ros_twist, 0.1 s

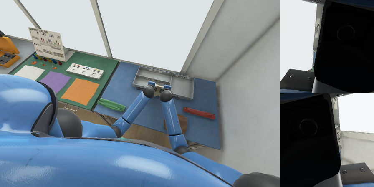R 612 -41 183, 77 0 -64, 64 0 77, 3. L 612 73 183, 77 0 -64, -64 -1 -77, 4. Base. Camera 95 20 897, 49 15 -86, 29 -96 0

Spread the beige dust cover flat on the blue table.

right_twist: {linear: {x: -0.043, y: 0.020, z: -0.060}, angular: {x: 0.00, y: 0.00, z: 0.00}}
right_gripper: {position: 0.006}
left_twist: {linear: {x: -0.049, y: 0.019, z: -0.057}, angular: {x: 0.01, y: -0.12, z: 0.00}}
left_gripper: {position: 0.000}
cmd_vel: {linear: {x: 0.000, y: 0.000}, angular: {z: 0.00}}
